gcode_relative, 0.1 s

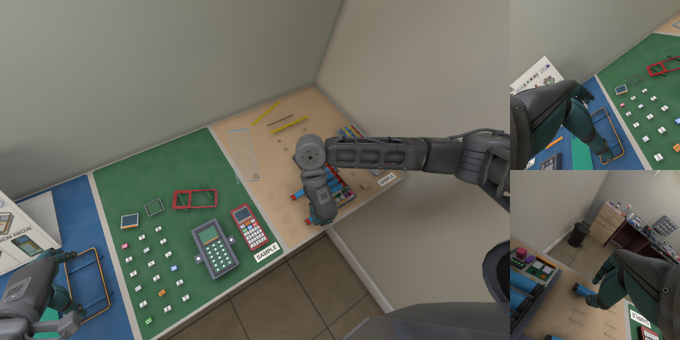R 251 -256 860, -4 1 -100, -100 7 4, 14, tips 15 27 125, 15 67 125, 6 44 74, -10 40 66. L 368 313 980, 0 1 -100, -100 0 0, 96, tips 15 12 123, 21 -106 124, 4 -106 125, -13 -107 122. Base. Camera 184 50 1499, 39 -30 -87, -51 -86 7

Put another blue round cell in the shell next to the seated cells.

T1 G91 G1 X0.0 Y0.0 Z0.0 A0.0 B0.0 C0.0 S13.3
